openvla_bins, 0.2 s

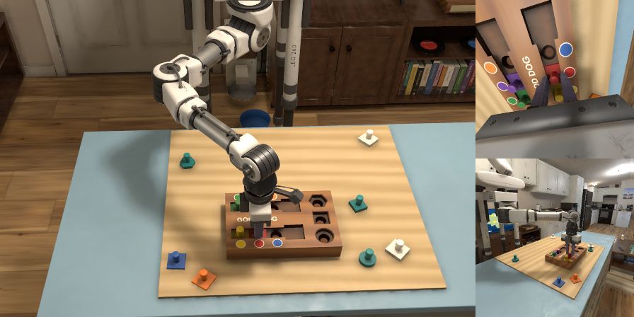R 50 167 1270, 1 71 71, 4 71 -71, 24. Base. Camera 1093, 0 -71 -71

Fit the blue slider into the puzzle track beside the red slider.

120 114 112 128 128 128 78 128 128 128
